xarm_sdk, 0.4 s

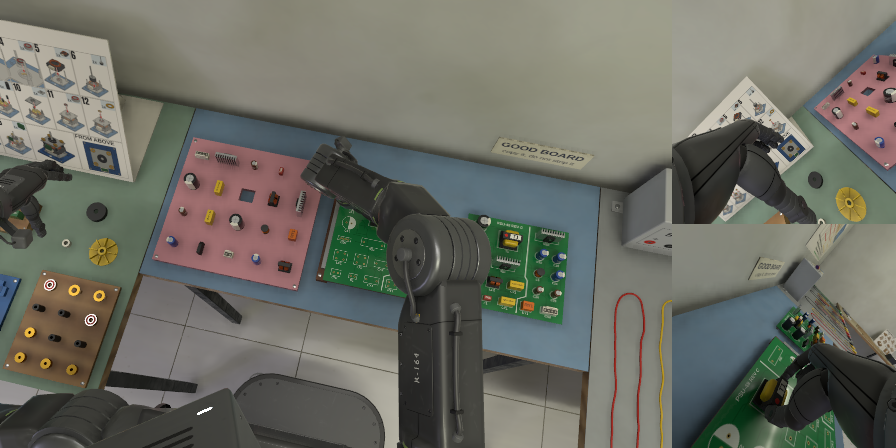R 531 -82 54, 0 -1 -100, -2 -100 1, 21, tips 12 16 104, 13 62 105, 6 38 53, -8 35 48, -18 34 43. L 380 442 208, 0 0 -100, -100 0 0, 81, tips 13 10 103, 18 -89 104, 3 -90 105, -11 -90 102, -24 -88 86. Base. Camera 178 -71 1009, 31 7 -95, 21 -98 0
right.set_servo_cartesian([531.3, -81.7, 53.7, 179.2, 0.3, -0.9])
right.set_gripper_position(219)
right.move_thumb(12.4, 16.3, 104.2)
right.move_index(13.2, 61.7, 105.0)
right.move_middle(5.5, 37.7, 53.1)
right.move_ring(-8.2, 34.5, 47.8)
right.move_little(-18.2, 34.1, 43.4)
left.set_servo_cartesian([380.4, 441.6, 208.2, 179.9, -0.1, -90.1])
left.set_gripper_position(850)
left.move_thumb(12.6, 10.4, 103.3)
left.move_index(17.7, -89.1, 104.2)
left.move_middle(3.4, -89.5, 105.2)
left.move_ring(-10.6, -90.1, 102.1)
left.move_little(-23.7, -87.9, 85.7)
base.move(0.0, 0.0, 0.0)

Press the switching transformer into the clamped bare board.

right.set_servo_cartesian([530.7, -81.7, 45.8, 179.1, 0.3, -0.9])
right.set_gripper_position(49)
right.move_thumb(16.9, 50.9, 91.2)
right.move_index(17.5, 29.1, 92.0)
right.move_ring(-8.2, 35.5, 47.8)
right.move_little(-18.2, 35.1, 43.4)
left.set_servo_cartesian([380.7, 441.6, 208.0, 179.8, -0.2, -90.1])
base.move(-0.2, -0.1, 0.0)
